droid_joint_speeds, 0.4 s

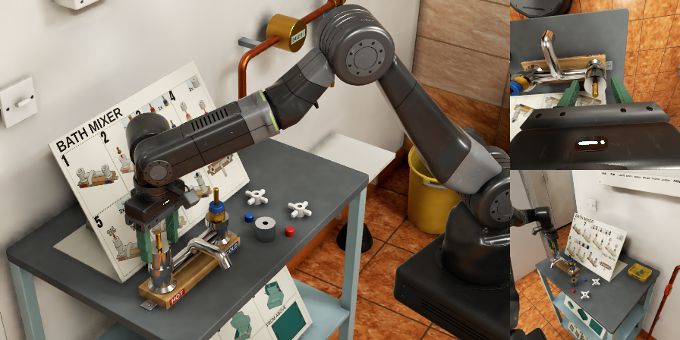R joints -59 49 60 0 71 49, 431 497 119, 0 0 -100, -18 98 0, 60. Torso joints 470. Base. Camera -501 1161 1046, 59 -58 -56, -70 -72 0

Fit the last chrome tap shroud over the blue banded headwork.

[0.03, -0.20, -0.02, 0.00, 0.22, -0.03, 0.45, 0.000, 0.000, 0.000, 0.000]
